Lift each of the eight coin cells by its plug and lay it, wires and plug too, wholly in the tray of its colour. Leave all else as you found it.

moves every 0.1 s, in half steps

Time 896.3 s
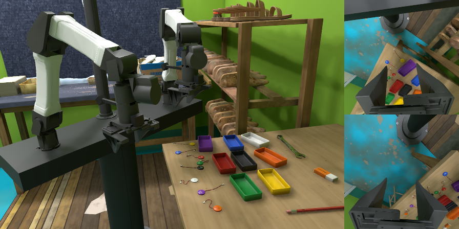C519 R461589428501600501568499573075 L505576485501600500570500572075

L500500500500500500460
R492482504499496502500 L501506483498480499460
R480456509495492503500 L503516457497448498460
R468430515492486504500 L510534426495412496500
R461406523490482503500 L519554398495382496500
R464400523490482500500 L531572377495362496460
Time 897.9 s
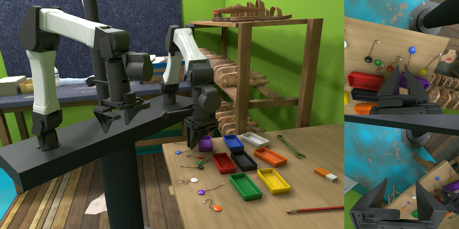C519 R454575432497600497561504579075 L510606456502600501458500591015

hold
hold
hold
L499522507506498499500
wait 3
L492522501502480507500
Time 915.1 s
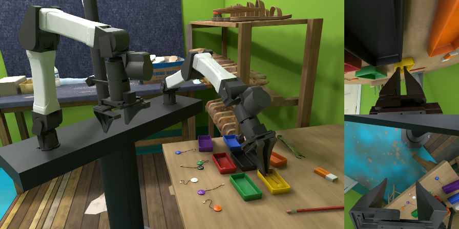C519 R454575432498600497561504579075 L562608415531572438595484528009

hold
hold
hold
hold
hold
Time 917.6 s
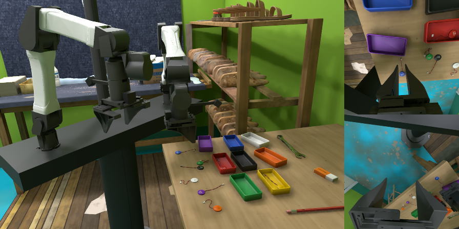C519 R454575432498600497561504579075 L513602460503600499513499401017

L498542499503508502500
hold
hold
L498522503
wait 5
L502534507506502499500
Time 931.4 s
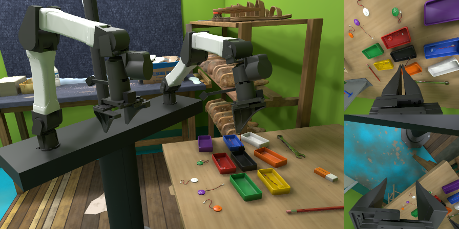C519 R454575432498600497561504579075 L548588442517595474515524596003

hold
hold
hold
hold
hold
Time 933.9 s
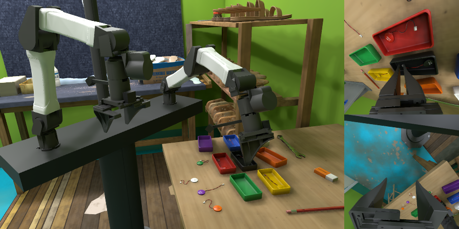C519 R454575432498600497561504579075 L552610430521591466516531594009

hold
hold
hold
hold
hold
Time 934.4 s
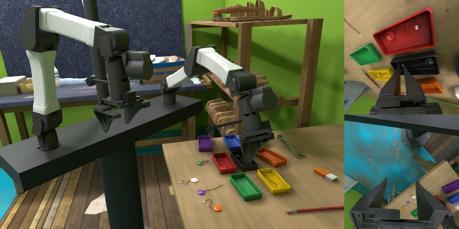C519 R454575432498600497561504579075 L553610429522591465516532593009

hold
hold
hold
L499476504501502498500
L498434509500504497500
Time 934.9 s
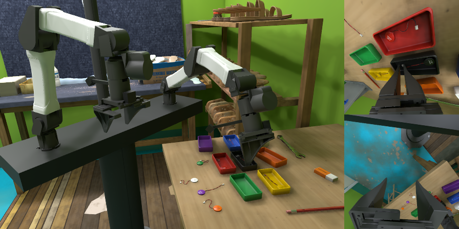C519 R454575432498600497561504579075 L553610430521591466516531594009

L492392514499514492500
L480360512500530487505
L448374495500558484500
L411412473498586483500
L375456455497608478500
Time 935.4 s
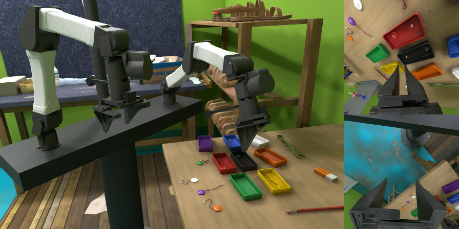C519 R454575432498600497561504579075 L548596429520590462537529588014

L350490448498622473500
L345482444493628467500
L356464440484630459500
L369460437478628454500
L377460436473624450500
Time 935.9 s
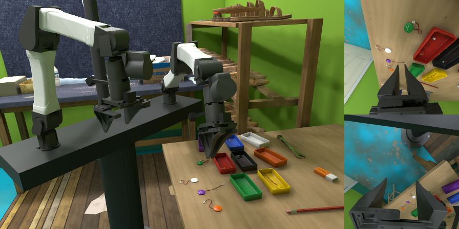C519 R454575432498600497561504579075 L520597421504588452589518541014

L379462430469616452500
L382472433466604456500
L399494443470584464500
L424520460477562474500
L458548479488540483500
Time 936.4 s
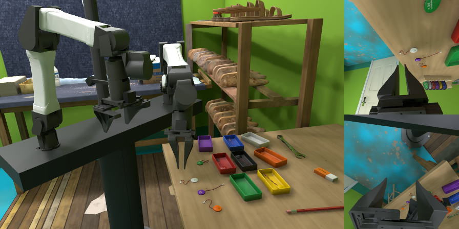C519 R454575432498600497561504579075 L500601413493582444599501489014

L482566491496524492500
L501554493498512496500
L505544494
hold
hold
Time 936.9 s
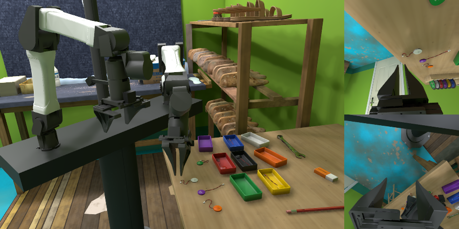C519 R454575432498600497561504579075 L498604412492581442598498483014

hold
hold
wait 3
L511546506507500498500
L515554504507498495500
L518560504
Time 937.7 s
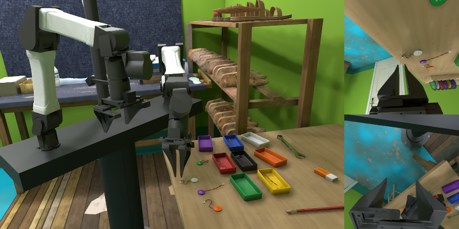C519 R454575432498600497561504579075 L498606412492581442598497483014

L518562504507498495500
L515554504507498495500
L513548506507498498500
L513548513510498497500
L512552520512498497500
L513558526514498498500
L512564527517498498500
L512564530
L512564530517498498485
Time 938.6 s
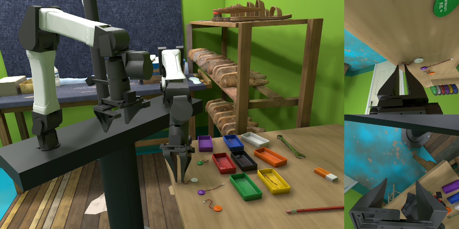C519 R454575432498600497561504579075 L499610412493583444598497483014

hold
L513564528
hold
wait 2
L515494517507488498500
L513428510499476502500
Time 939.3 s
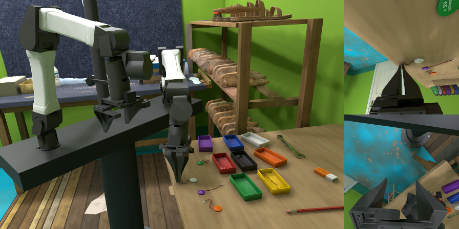C519 R454575432498600497561504579075 L498610413492583444598498482003

L517386511496460505500
L526354515494446508500
L546340529496434512500
L569350545498426519500
L596384576508420529500
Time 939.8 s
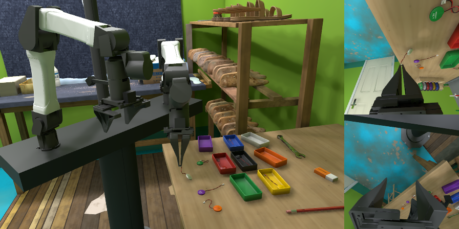C519 R454575432498600497561504579075 L501599416500584445600502503003

L619428607519416538500
L631470631528414542500
L630500646535414546500
L618508644536414544500
L610504635535416543500
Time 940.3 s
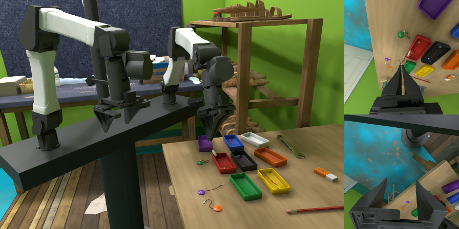C519 R454575432498600497561504579075 L527589435509590458582517554003

L608506628534414537500
L612512626535412533500
L616514625535410527500
L618514624534410524500
L617520626535412520500
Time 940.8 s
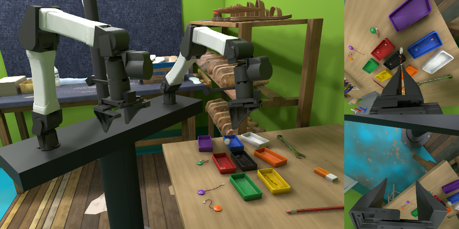C519 R454575432498600497561504579075 L551590456509597478542516589003

L609524627535416517500
L592520613532428515500
L572512593527442511500
L549508564519458508500
L528508542515472507500
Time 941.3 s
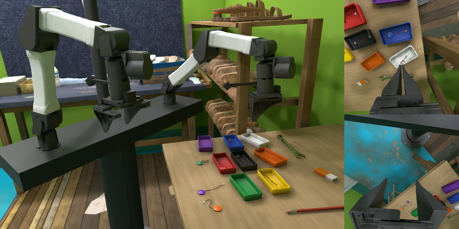C519 R454575432498600497561504579075 L570591475507600495501505600003

L509510527
hold
hold
L504516511
hold
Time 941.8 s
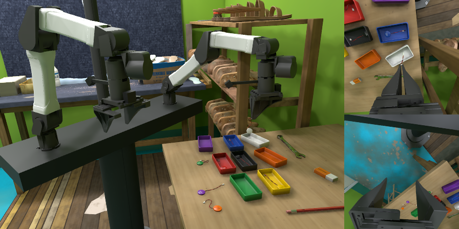C519 R454575432498600497561504579075 L570591477506600499496501600003

hold
hold
hold
hold
hold
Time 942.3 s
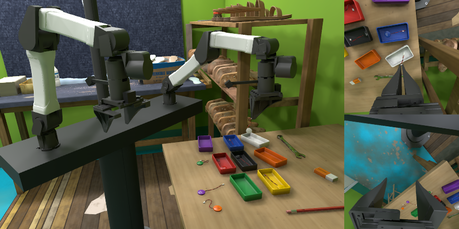C519 R454575432498600497561504579075 L570591477506600499496501600003

hold
L505512507500494497500
L501512508496494492500
L493524515496496492500
L493524515495500491500
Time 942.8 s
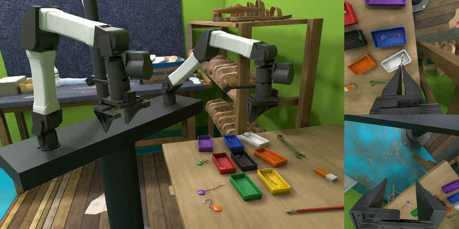C519 R454575432498600497561504579075 L567596480503600502495498600003

L511524489491498488500
L530532462490496487500
L539542444
L538558439495496493500
L532578441498496499500
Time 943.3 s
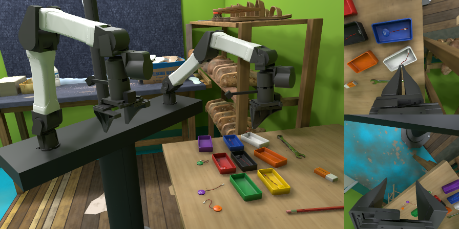C519 R454575432498600497561504579075 L570600476508600497494503600003

L514586450500498503500
L503576464
L500556474500500503500
L503534480
L504522488499498502510
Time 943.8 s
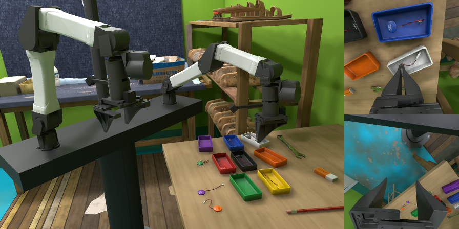C519 R454575432498600497561504579075 L573610469508600497495504600004

L501520493499498502506
L499520494
hold
hold
hold
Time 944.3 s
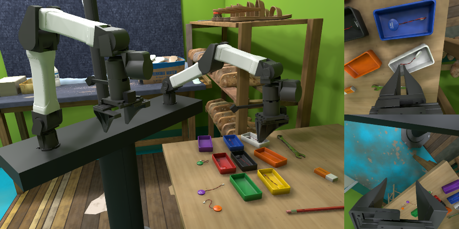C519 R454575432498600497561504579075 L574610468509599496495505600008

hold
hold
hold
hold
hold
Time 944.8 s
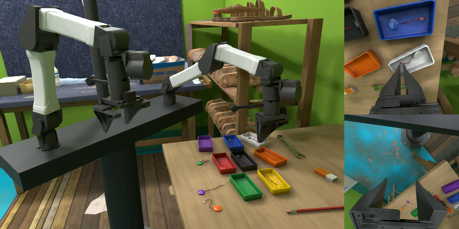C519 R454575432498600497561504579075 L574610468509599496495505600008

hold
hold
hold
hold
hold
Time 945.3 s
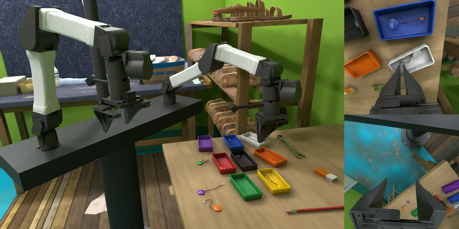C519 R454575432498600497561504579075 L574610468509599496495505600008

hold
hold
hold
hold
hold
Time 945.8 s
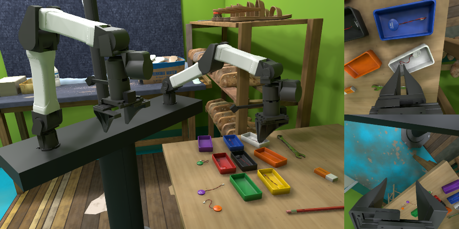C519 R454574432498600497561504579075 L574610468509599496495505600008

hold
hold
hold
hold
hold
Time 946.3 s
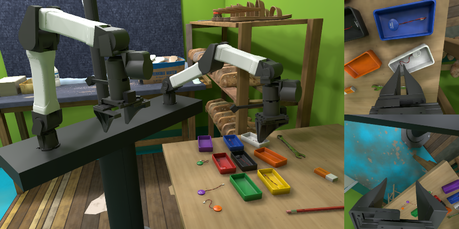C519 R454574432498600497561504579075 L574610468509599496495505600008

hold
hold
hold
hold
hold
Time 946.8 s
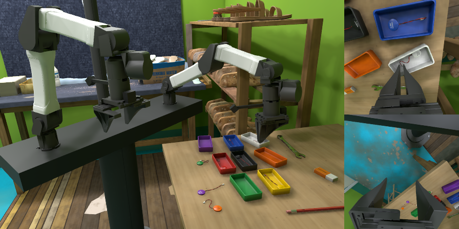C519 R454574432498600497561504579075 L574610468509599496495505600008

hold
hold
hold
R518502481496474499460 L491504498502498504500
R541512464494450498460 L487478494502496504500
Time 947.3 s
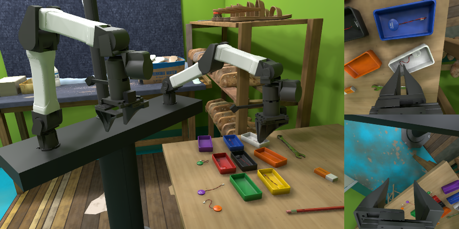C519 R455574432498600497559504581053 L574610468509600496495505600008

R573524443491420495460 L480424484492498497500
R604538427488398496476 L467372477487502490500
R629548414485378496500 L433352498495514493500
R647554405481366495500 L403342523504524498500
R656554399477358497500 L384360543509532502500
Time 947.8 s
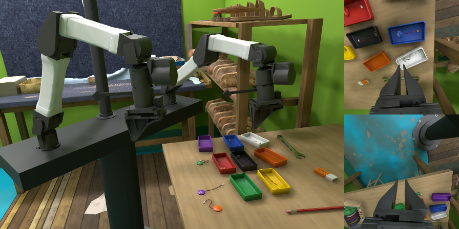C519 R473581420503600492508508599019 L566592467511599492499508600008

R659554399476354499500 L370402568512536504500
R659554402472352503500 L361444586515538507500
R660554407471352505500 L359466595515538507500
R656554409468356508500 L368468589508536503500
R652554408465362508500 L378464587502534501500
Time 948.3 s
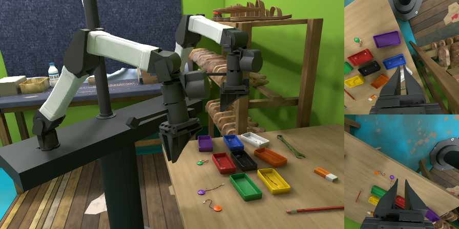C519 R500590405513598485436520574019 L539582483503600501520498598008

R639564414467378510500 L384464595497532500500
R619578423471398508500 L391468605496528499500
R582596445479424511500 L397476617496524499500
R543606465486448512500 L402482624497522500500
R516592477491470511500 L404484631499520502500
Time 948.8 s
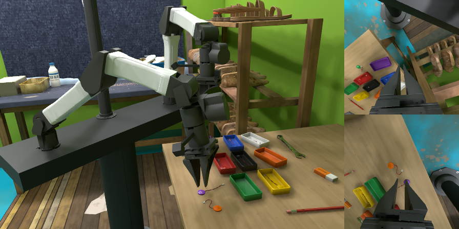C519 R516604395518596480408523532019 L519578505503600502533498594008

R505568484494482508500 L407486633502518501500
R501546488 L417486618503516502500
L429486599503514502500
L449490572503512502500
L467494548
